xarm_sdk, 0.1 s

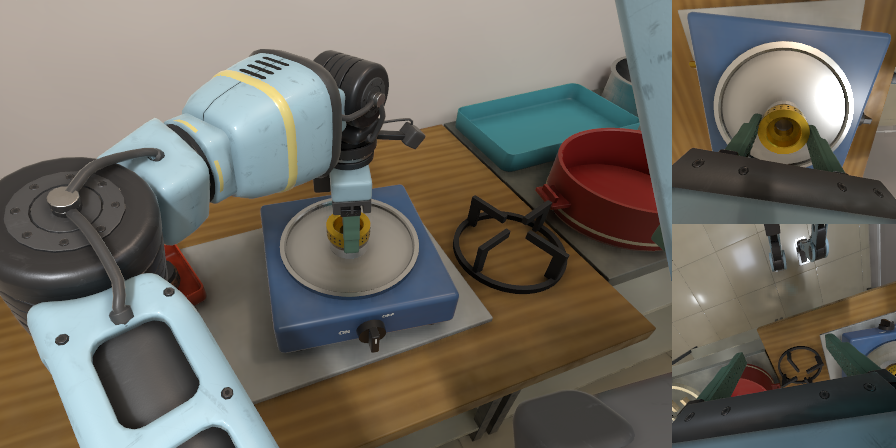R 340 -134 1070, 0 0 -100, 0 100 0, 110. L 573 162 928, 0 0 -100, -98 18 0, 61. Base. Camera 147 273 1351, 71 -15 -69, -24 -97 -3
right.set_servo_cartesian([340.3, -133.7, 1070.4, -180.0, 0.0, 180.0])
right.set_gripper_position(850)
left.set_servo_cartesian([572.8, 162.0, 927.9, 179.8, -0.2, -100.4])
left.set_gripper_position(474)
base.move(0.0, 0.0, 0.0)

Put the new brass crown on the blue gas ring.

left.set_servo_cartesian([572.8, 162.0, 920.9, 180.0, -0.3, -100.4])
left.set_gripper_position(396)
